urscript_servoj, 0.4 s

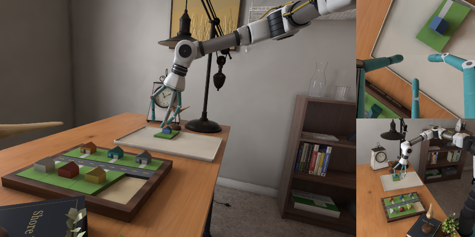R joints 79 85 -97 86 -92 55 11, 508 -549 94, 28 -1 -96, -95 15 -28, 58, tips 0 -36 199, 30 18 199, -31 18 199. Torso joints 390. Base. Camera 312 265 297, 15 -96 -22, -98 -17 7
servoj([1.3775, 1.4776, -1.6914, 1.5047, -1.6023, 0.9542, 0.1952])
rq_move(170)
set_thumb([0.000, -0.036, 0.199])
set_index([0.030, 0.018, 0.199])
set_middle([-0.031, 0.018, 0.199])
set_torso([0.390])
set_base([0.000, 0.000, 0.0000])

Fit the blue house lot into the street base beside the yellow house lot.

servoj([1.2722, 1.5182, -1.6981, 1.2897, -1.3629, 0.7904, -0.1476])
set_index([0.031, 0.018, 0.199])
set_base([0.000, 0.000, -0.0003])
